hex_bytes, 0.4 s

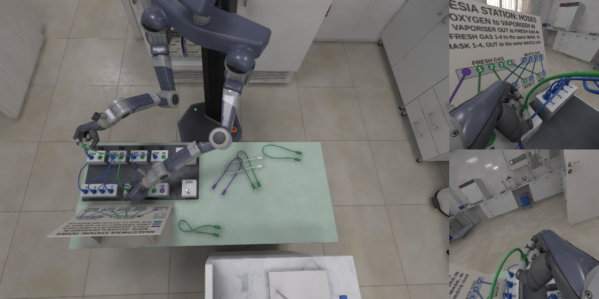R -550 941 357, -27 55 -79, -95 0 32, 3, tips 19 33 107, 18 57 108, 6 45 63, -10 43 56, -22 41 51. L -422 1151 218, -66 73 18, 32 5 95, 3, tips 20 -33 107, 18 -57 108, 6 -45 63, -10 -43 56, -22 -42 51. Base. Camera 1963, 4 93 36, 100 -4 0

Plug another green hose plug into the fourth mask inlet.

7FF802806800800800FFF7F280A8028008008008008008008008008008008008008377F87CB800800800FFF800800800800800800800800800800800800800800800800800800
